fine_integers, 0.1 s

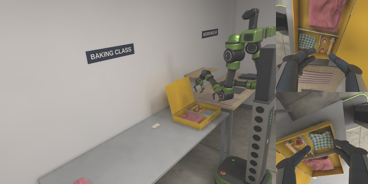R 388 -160 173, 10 22 -97, -97 25 -5, 59, tips 0 -39 146, 12 38 147, -12 38 147. L 513 22 309, 10 -9 -99, 99 12 8, 34, tips 0 26 145, 12 -25 147, -12 -25 146. Base. Camera -526 1801 1040, 72 -61 -32, -67 -73 -10
38828,-15960,17284,-17978,23004,1567,5929,0,-3865,14561,1151,3764,14665,-1152,3785,14663,51341,2198,30934,19959,22508,-64,3378,0,2584,14546,1152,-2511,14680,-1151,-2497,14637,0,0,0

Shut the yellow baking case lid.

38620,-17248,17719,-17529,23415,1662,5973,0,-3877,14562,1151,3785,14661,-1151,3790,14661,55200,2930,34691,20157,22496,259,3398,0,2566,14540,1151,-2453,14672,-1151,-2508,14631,-2,7,0
